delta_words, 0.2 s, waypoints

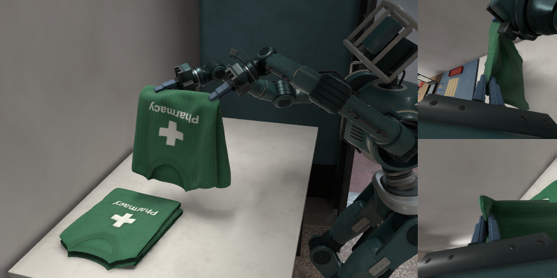R -168 439 1355, -91 25 -33, 14 94 33, 7. L 12 436 1275, -82 53 -20, 30 71 64, 8. Base. Camera 1658, 0 41 91, 100 1 0

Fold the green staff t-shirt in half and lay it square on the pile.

R up 1 tipaway 0 close 2 L right 0 tipaway 0 close 1 B527532503
